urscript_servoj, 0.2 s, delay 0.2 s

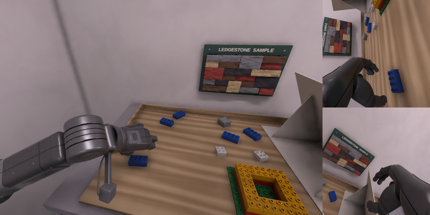R joints 151 70 -86 117 67 -97 56, 448 -370 358, 49 -18 -85, 80 -30 52, 50, tips 15 14 124, 24 79 125, 7 79 125, -10 40 66, -22 39 59. L joints 82 40 -56 125 52 -82 -4, 512 98 84, 55 24 -80, -41 91 0, 63, tips 15 -9 124, 24 -87 125, 6 -87 125, -10 -40 66, -21 -39 59. Torso joints 177. Base. Camera 177 3 424, 87 4 -48, 4 -100 -1
servoj([2.6353, 1.2272, -1.5004, 2.0507, 1.1749, -1.6872, 0.9714]) # right
rq_move(122) # right
set_thumb([0.015, 0.014, 0.124]) # right
set_index([0.024, 0.079, 0.125]) # right
set_middle([0.007, 0.079, 0.125]) # right
set_ring([-0.010, 0.040, 0.066]) # right
set_little([-0.022, 0.039, 0.059]) # right
servoj([1.4329, 0.6910, -0.9852, 2.1855, 0.9020, -1.4379, -0.0645]) # left
rq_move(87) # left
set_thumb([0.015, -0.009, 0.124]) # left
set_index([0.024, -0.087, 0.125]) # left
set_middle([0.006, -0.087, 0.125]) # left
set_ring([-0.010, -0.040, 0.066]) # left
set_little([-0.021, -0.039, 0.059]) # left
set_torso([0.177])
set_base([0.000, 0.000, 0.0000])

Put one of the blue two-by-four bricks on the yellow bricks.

servoj([2.6347, 1.2284, -1.5006, 2.0521, 1.1752, -1.6865, 0.9720]) # right
set_index([0.024, 0.080, 0.125]) # right
set_middle([0.007, 0.080, 0.126]) # right
servoj([1.4792, 0.5588, -0.9807, 2.0652, 0.8857, -1.6988, 0.3638]) # left
rq_move(116) # left
set_thumb([0.015, -0.014, 0.124]) # left
set_index([0.024, -0.079, 0.125]) # left
set_middle([0.006, -0.080, 0.125]) # left
set_base([0.000, 0.000, 0.0001])
